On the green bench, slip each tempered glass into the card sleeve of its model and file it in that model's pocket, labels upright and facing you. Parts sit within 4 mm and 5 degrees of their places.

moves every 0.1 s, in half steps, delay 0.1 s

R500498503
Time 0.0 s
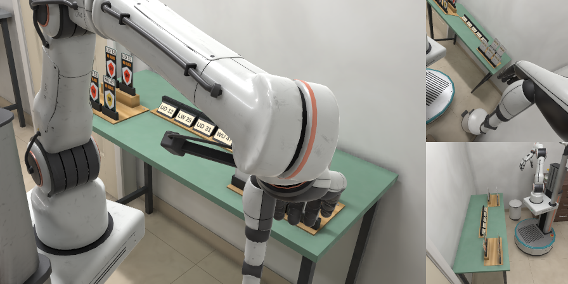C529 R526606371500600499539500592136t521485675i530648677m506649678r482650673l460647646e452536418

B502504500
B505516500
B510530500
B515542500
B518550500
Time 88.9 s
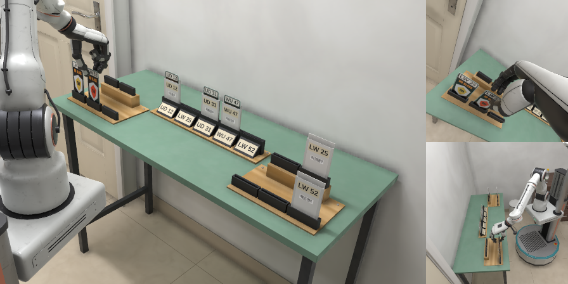C529 R398649637505600506566492575025t522543677i534589678m509589678r486557594l470555584e395543512

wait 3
R503498497
hold
R503498497
R503498497
hold
hold
Rt500503500i500498500m500498500
Rt500505500i500496500m500496500
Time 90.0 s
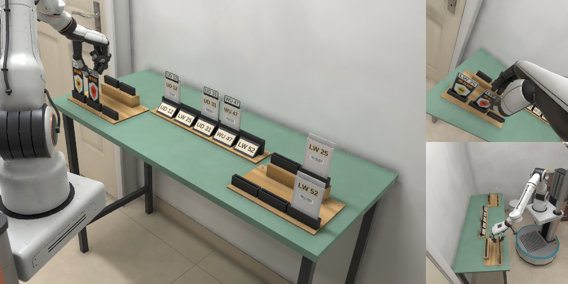C529 R399649636505600506566492575025t522543677i534589678m509589678r486557594l470555584e396543512

Rt500505500i500496500m500496500
Rt500505500i500495500m500496500
Rt500505500i500495500m500496500
Rt500505500i500495500m500496500
Rt500505500i500495500m500495500
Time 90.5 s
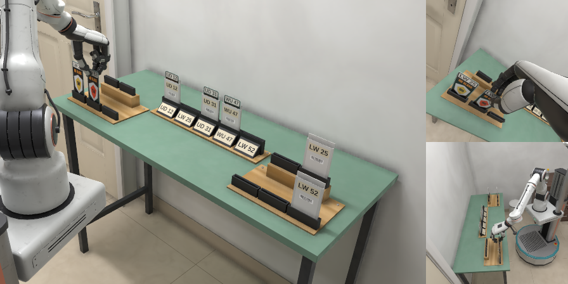C529 R399649636505600506566492575010t522551677i534582678m509583678r486557594l470555584e396543512

Rt499505500i500495500m500495500
Rt499505500i500495500m500495500
Rt500505500i500495500m500495500
Rt500501500i500499500m500500499
Rt502515494i498493497m499495497r500500498l501500498
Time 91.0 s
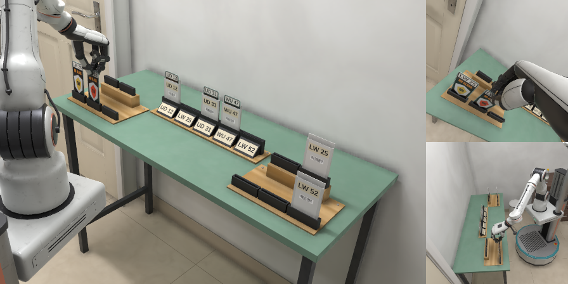C529 R399649637505600506566492575000t521557678i534576679m509576678r486557594l470555584e396543512

Rt504530486i496486493m499488493r500500496l501501496
Rt505539481i495481491m499483491r500500496
Rt505537482r500500496l501501496
Rr500500496l501501497
Rr500501496l501501497
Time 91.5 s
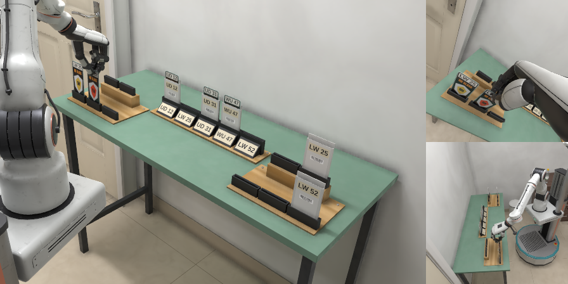C529 R399649636505600506566492575000t522560676i533575678m511576677r486557588l470557579e396543512

Rr500501496l500501497
hold
Rr500501497l502496500
Rl502497501
Rl502497501
hold
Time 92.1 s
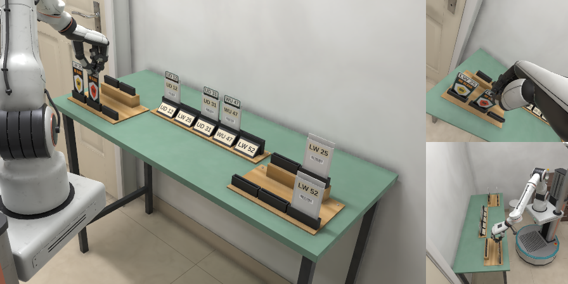C529 R399649636505600506566492575000t522560676i533575678m511576677r487558583l471554577e396543512

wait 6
R501484499
R501472499
R500458497
R500454497
R501456499
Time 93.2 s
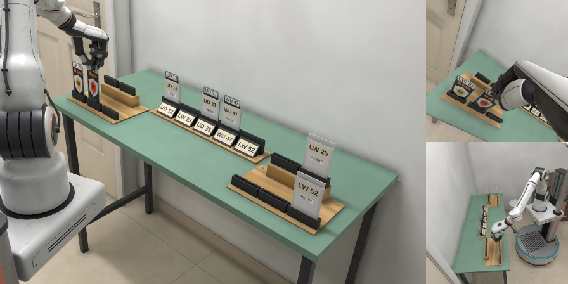C529 R399642636505600506566492575000t522560676i533575678m511576677r487558583l471554577e396542510

R501466499
R501480496
hold
hold
R501498499
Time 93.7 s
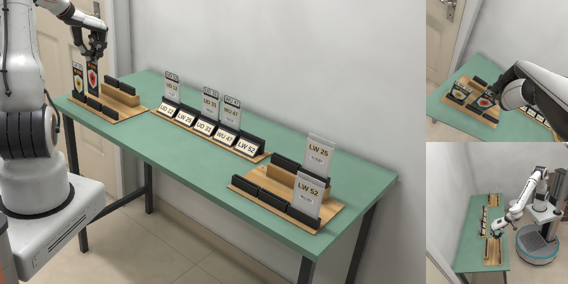C529 R399637636505600506566492575000t522560676i533575678m511576677r487558583l471554577e396541508

R504496496
R521492481
R539486463
R560480444
R571478432
R579474427
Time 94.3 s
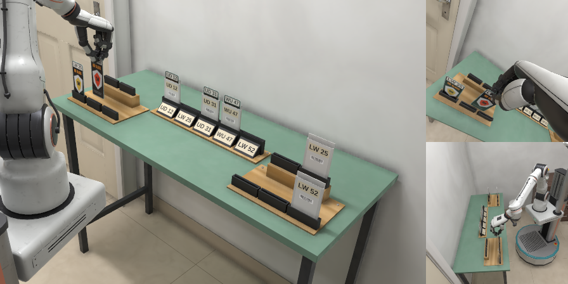C529 R409634628505600506566492575000t522560676i533575678m511576677r487558583l471554577e401536497

R578474425
R578474425
R579476427
R582474424
R581474425
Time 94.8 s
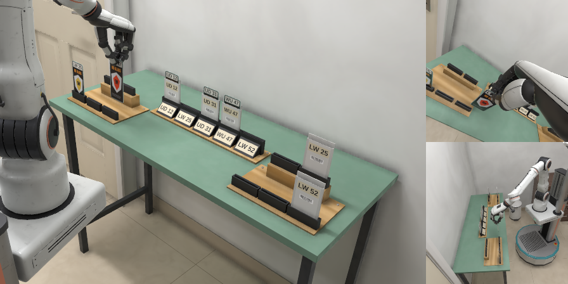C529 R430627608505600506566492575000t522560676i533575678m511576677r487558583l471554577e405531476

R579474427
R579476427500502497500
R581476425
R579476427
R579474427
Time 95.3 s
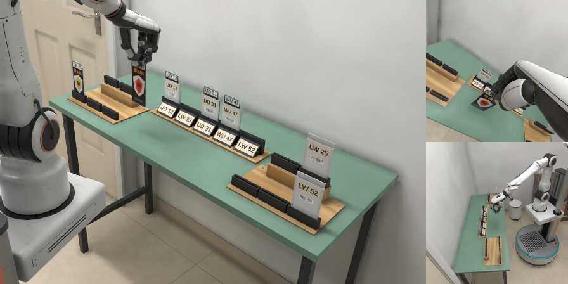C529 R452621588506600507566491575000t522560676i533575678m511576677r487558583l471554577e402531459

R578474428
R578474428500500497500
R579476427
R581476428
R581478428499502499500
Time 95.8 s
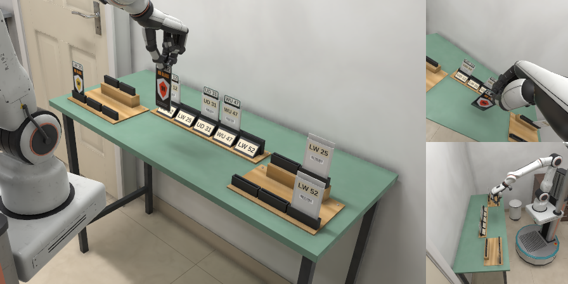C529 R474614568506599508566490575000t522560676i533575678m511576677r487558583l471554577e393532452

R579478427
R581480425
R582484427500500497500
R582486427
R579486427
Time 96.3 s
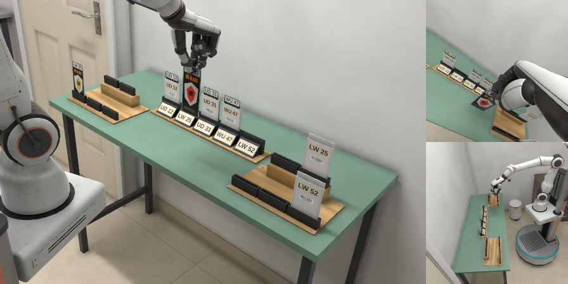C529 R496609548507599509566489574000t522560676i533575678m511576677r487558583l471554577e390532458

R581490425
R582492427
R584494425499502499500
R579496427
R579498427
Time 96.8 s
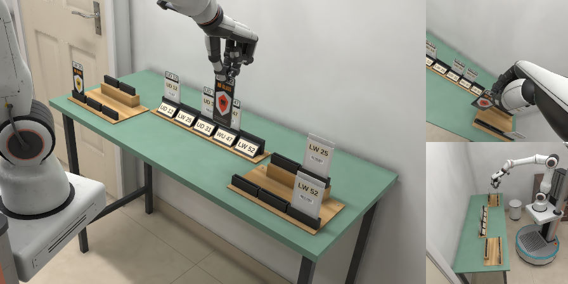C529 R519606528507599509566489574000t522560676i533575678m511576677r487558583l471554577e400530466

R582500427
R582502427
R581502425
R579502427
R581500425
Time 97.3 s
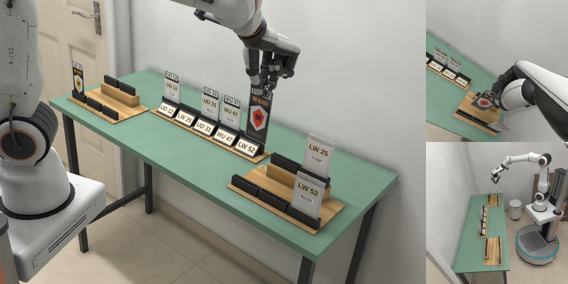C529 R541607508507599509566489574000t522560676i533575678m511576677r487558583l471554577e419531467

R579500427
R575502431
R570502437
R557500447
R545498457
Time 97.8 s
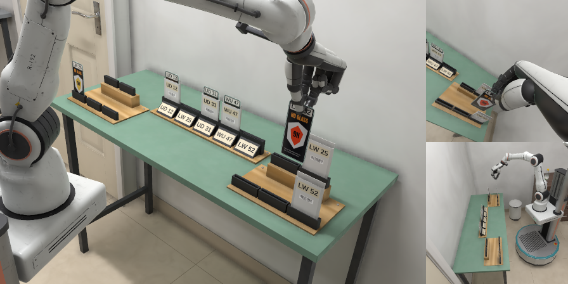C529 R562607489506599508566489574000t522560676i533575678m511576677r487558583l471554577e439537464

R532498470
R521500478
R511498489
R507498493
R503502497
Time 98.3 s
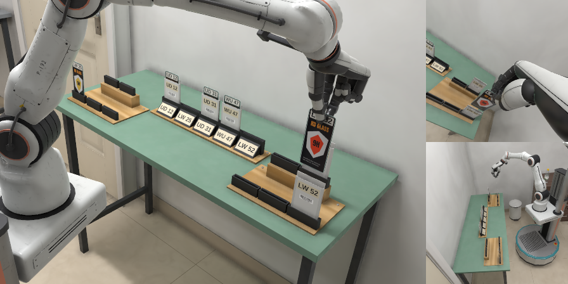C529 R570607482507599508566489574000t522560676i533575678m511576677r487558583l471554577e445540462

R500504500
hold
R496500501
R497498500501500499500
R497498500
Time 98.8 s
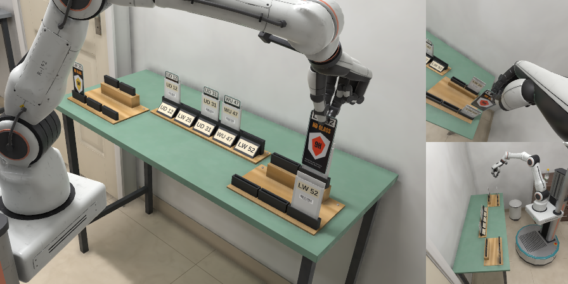C529 R570608482507599508566489574000t522560676i533575678m511576677r487558583l471554577e445540462

hold
hold
hold
R496500501
R494500503
hold
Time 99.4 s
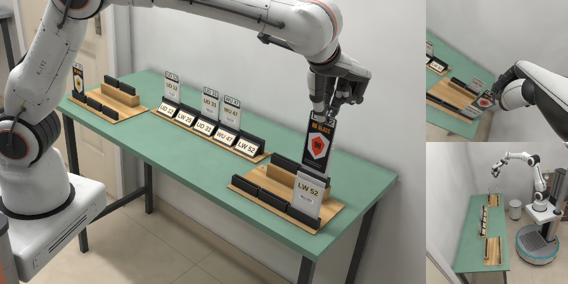C529 R570608482508599509566488574000t522560676i533575678m511576677r487558583l471554577e444540462

hold
hold
R494510500
R493522499497498500500
R496530499
R499530501
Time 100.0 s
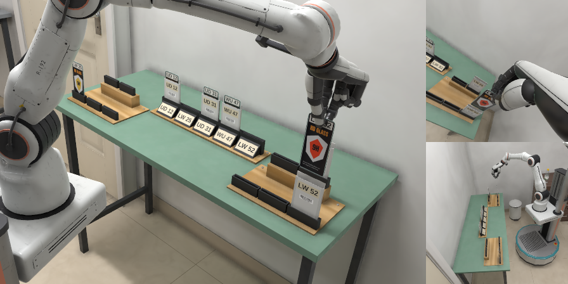C529 R569612482508599508566489575000t522560676i533575678m511576677r487558583l471554577e444540462

R500524506
R503514508
R502512507
R500512503
R497518500
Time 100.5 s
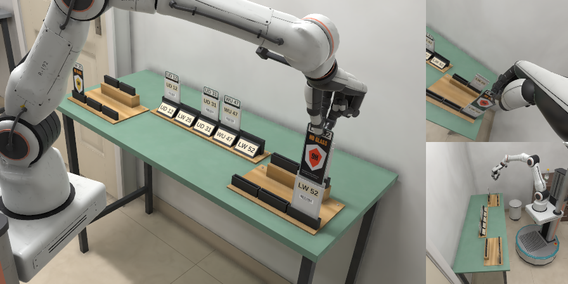C529 R570618483507599507566490575000t522560676i533575678m511576677r487558583l471554577e446541462

R496528499
R496542499
R497556497
R496570499
R496576499
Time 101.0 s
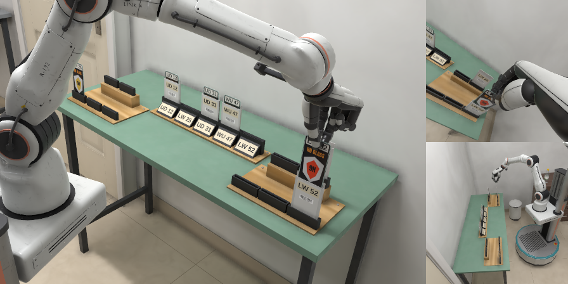C529 R570629483507599508566489575000t522560676i533575678m511576677r487558583l471554577e448542461

R497568500
R497558500
R497546500
R497534500
R497518500
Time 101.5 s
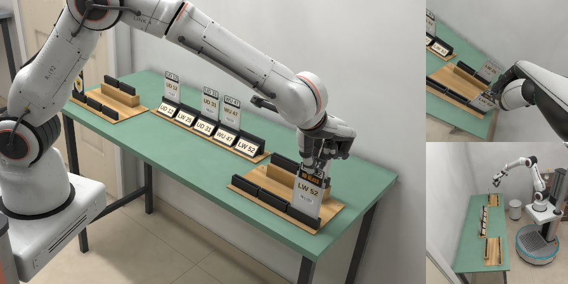C529 R570646482507599508566489575000t522560676i533575678m511576677r487558583l471554577e453545461

R497508500
hold
hold
R499498501
hold
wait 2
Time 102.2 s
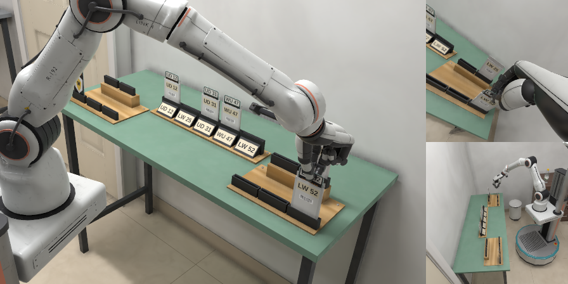C529 R570648482508599508566489575000t522560676i533575678m511576677r487558583l471554577e453545461

Rt502519493i498491496m498492496l499500500
Rt500501500i500499500m500499500l500500501
Rt500499500i500501500m500501500l501500500
Rt500499500i500501500m500502500l501500500
Rt500499499i500502499m500502499
Rt500498499i500503499m500502499
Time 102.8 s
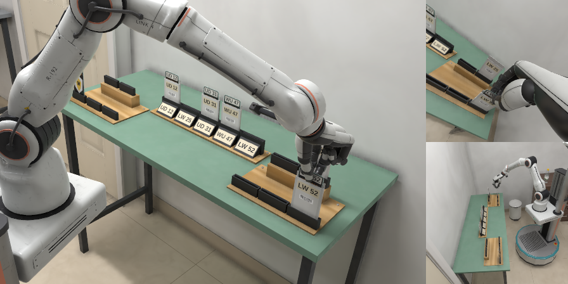C529 R570648482508599508566489575000t521557676i533578678m511578677r486558583l470554577e453545461

Rt500491500i500508500m500507500r500499503l500500502
Rt500491501m499507501l500501504
Rm498505501l500500504
Rr499499503
R497506500l501500502
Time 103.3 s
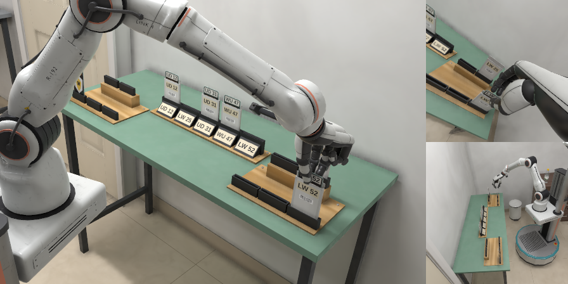C529 R570648482508599508566489575017t521548676i533586678m509586677r486557587l470554581e453545461

R499518501499500501500r500500503l501501502
R499526501497500503500m500500501r500500503
R500530503r500500503l500501502
R500524503497500500500r500500503
R499514501r500500503l500501502
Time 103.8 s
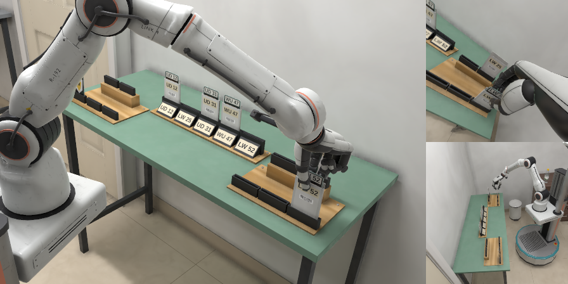C529 R570655483506600506566492575017t521547677i533586678m509586678r486557592l470555584e456547461

R497504500
R497500500500500500500
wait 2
Rt500505500i500496500m500494500
hold
Rt500505500i500496500m500494499
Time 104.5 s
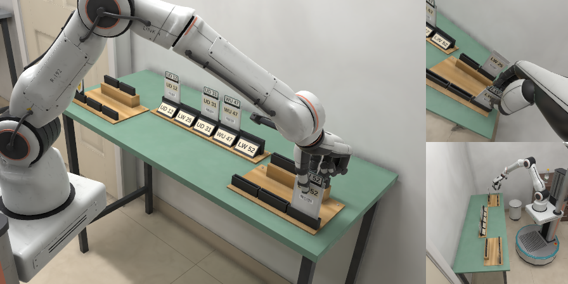C529 R570655483506600505566492575012t522550677i534584678m509582678r486557593l470556585e456547461

Rt500504500i500495500m500494499
Rt500504500m500495500
Rt499500500i500495500m499500500
Rt500499500i500495500
Rt500508498i499497499m499495498l500500499
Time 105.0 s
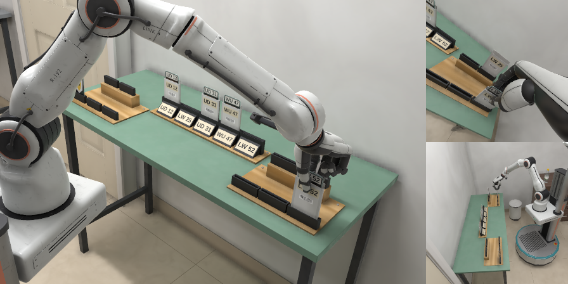C529 R570655483506600505566492575004t521553677i534578678m509578678r486557593l470556585e456547461

Rt503525491i498492496m499488495r500501497l501500497
Rt504538484i496485493m499482492r500500496l501501496
Rt505541481i496482492m499481490r500500496l501501496
Rt505539482r500500496l501501496
Rm498480490r500500496l501501497
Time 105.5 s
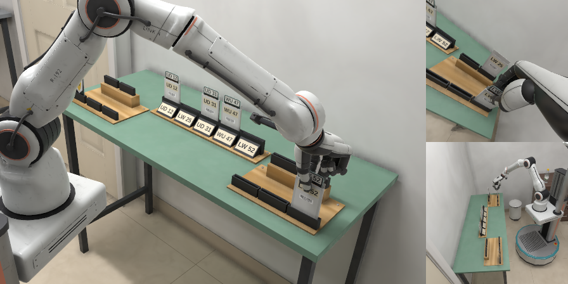C529 R570656483506600505566492575000t522556676i533577678m510576678r486557589l470556580e456547461

Ri496482492m497480489r500501496l500501497
Rr500501496l500501497
Rl502497500
Rm506480489
Rl502497501
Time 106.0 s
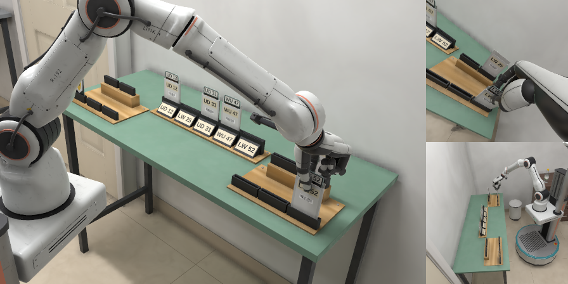C529 R570656483506600505566492575000t521556676i534576678m501576678r487558584l471556577e456547461

Rt505539482
Rt504539482
Ri495482492m506479488
hold
hold
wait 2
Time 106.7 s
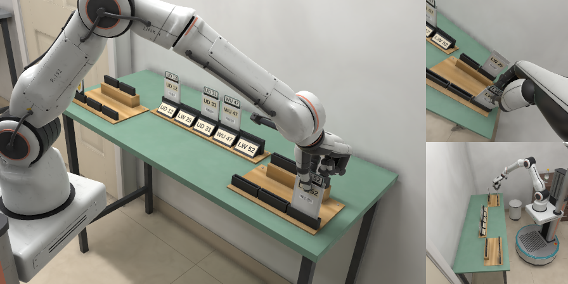C529 R570656483506600505566492575000t521556676i531577678m504576678r487558584l471554577e456547461

R497488500
R497474500
R499458499
R499446499
R499448501
R499460501
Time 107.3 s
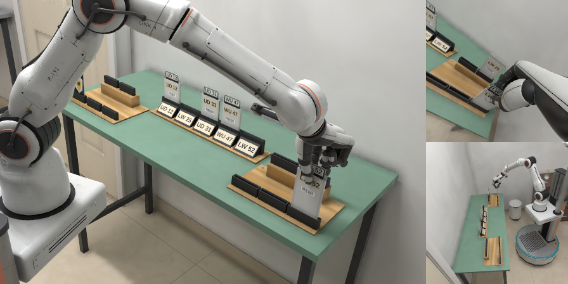C529 R570646483506600505566492575000t522556676i531577678m504575678r487558584l471554577e453545461

R499478501
hold
hold
hold
hold
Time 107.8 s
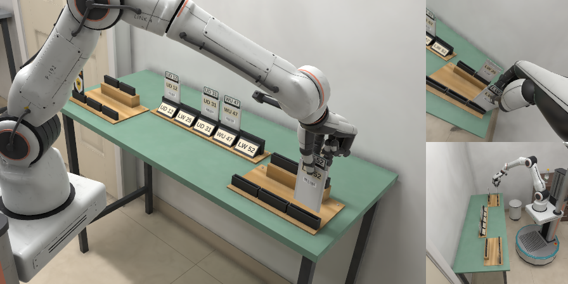C529 R570643483506600505566492575000t522556676i531577678m504575677r487558584l471554577e452544461

R486496520
R474494541
R461490563
R453488580
R446486590500498500500
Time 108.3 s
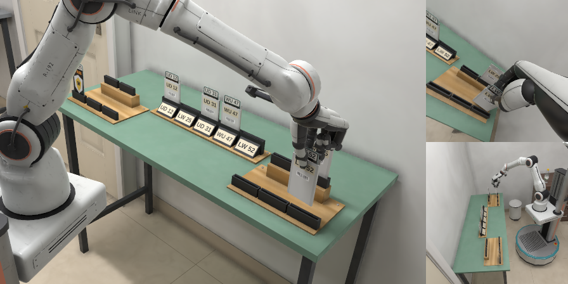C529 R564641493506600505566492575000t522556676i531577678m504575677r487558584l471554577e445540466

R445486594499496501500
R445488594500494503500
R445488591501494501500
R445486591501494501500
R446486596501492501500
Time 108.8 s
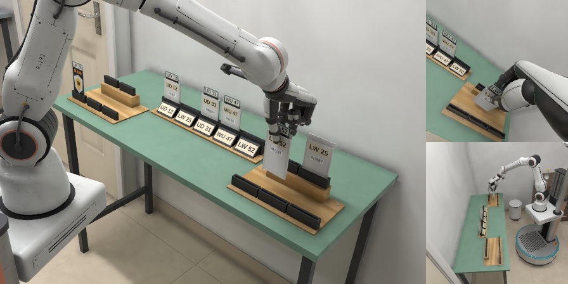C529 R549638518505600505563493577000t522556676i531577678m504575677r487558584l471554577e434535472

R455488598501492501500
R463490601501494501500
R479492602501494501500
R490494605
R502498602501496501500
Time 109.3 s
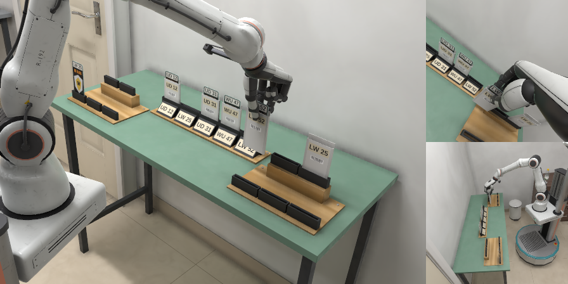C529 R540636546503600505558494581000t522556676i531577678m504575677r487558584l471554577e434536479

R507498596
R510498582
R508498566503500497500
R506498545
R503496528
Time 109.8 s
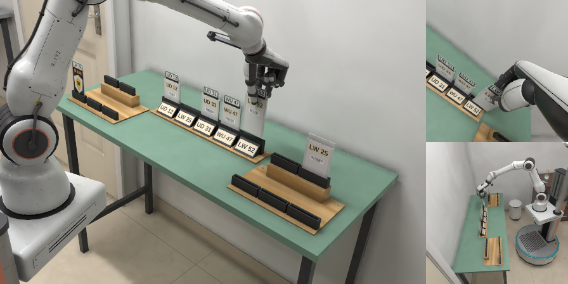C529 R542636569503600505557495582000t522556676i531577678m504575677r487558584l471554577e440540488

R502500510
R501502501
hold
hold
hold
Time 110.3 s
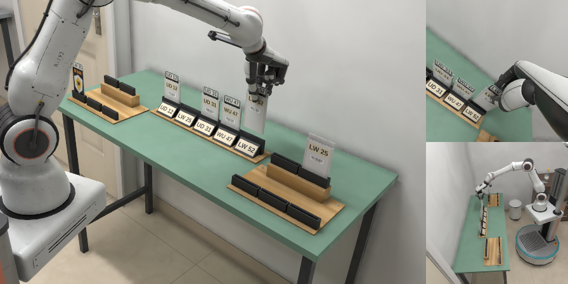C529 R542637572503600506557494582000t522556676i531577678m504575677r487558584l471554577e441541488

hold
hold
hold
R499496496
hold
hold
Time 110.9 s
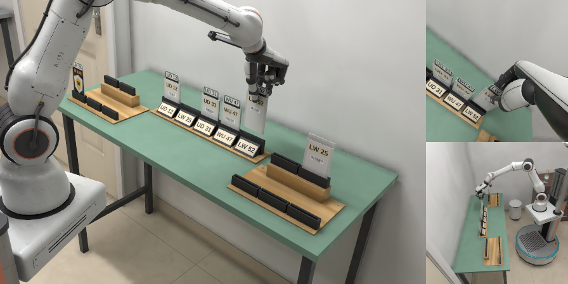C529 R542637571503600506557493582000t522556676i531577678m504575677r487558584l471554577e441541488

hold
R497508500
R496518499
R496524499
R496524499
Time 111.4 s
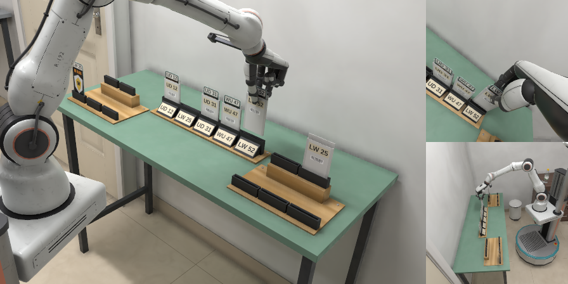C529 R542639572503600506557493582000t522556676i531577678m504575677r487558584l471554577e442541489

R497526497
R499528499
R499532499
R497538497
R497536497
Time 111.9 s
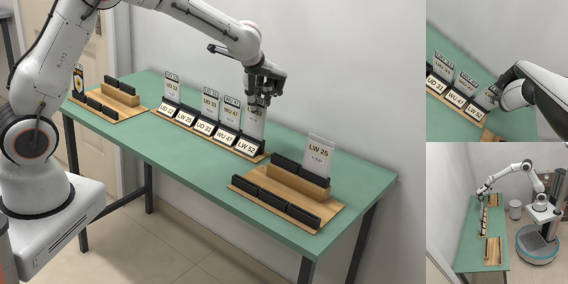C529 R542648572503600506557494582000t522556676i531577678m504574677r487558584l471554577e444543490

R499530499
R499520499
R499512499
R497504500
hold
